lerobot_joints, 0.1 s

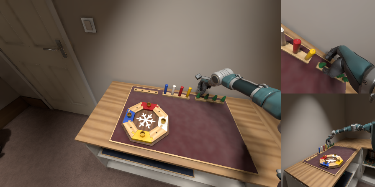R joints 87 50 -104 61 78 -42 30, 709 -383 94, -1 0 -100, 99 -16 -1, 32, tips 15 23 124, 24 71 125, 6 71 126, -10 40 66, -22 39 60. Torso joints 647. Base. Camera 136 0 612, 72 4 -70, 5 -100 0
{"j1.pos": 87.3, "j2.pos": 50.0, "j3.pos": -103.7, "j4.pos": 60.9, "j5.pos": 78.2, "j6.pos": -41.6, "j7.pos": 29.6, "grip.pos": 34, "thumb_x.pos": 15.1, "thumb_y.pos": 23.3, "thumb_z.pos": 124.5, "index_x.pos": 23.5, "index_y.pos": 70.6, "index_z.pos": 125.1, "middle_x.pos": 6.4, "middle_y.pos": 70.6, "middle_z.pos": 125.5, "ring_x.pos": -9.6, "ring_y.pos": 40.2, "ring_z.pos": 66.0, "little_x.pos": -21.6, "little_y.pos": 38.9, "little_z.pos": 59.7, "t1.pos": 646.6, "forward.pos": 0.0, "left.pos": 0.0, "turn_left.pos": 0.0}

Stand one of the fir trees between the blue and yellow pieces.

{"j1.pos": 85.8, "j2.pos": 49.6, "j3.pos": -103.6, "j4.pos": 60.1, "j5.pos": 77.9, "j6.pos": -40.3, "j7.pos": 29.4, "grip.pos": 24, "thumb_x.pos": 15.0, "thumb_y.pos": 28.4, "thumb_z.pos": 124.5, "index_x.pos": 23.5, "index_y.pos": 67.2, "index_z.pos": 125.1, "middle_x.pos": 6.4, "middle_y.pos": 64.6, "middle_z.pos": 125.5, "ring_x.pos": -9.5, "ring_y.pos": 40.2, "ring_z.pos": 65.2, "little_x.pos": -21.5, "little_y.pos": 38.9, "little_z.pos": 59.8, "t1.pos": 646.6, "forward.pos": 0.0, "left.pos": 0.1, "turn_left.pos": 0.0}
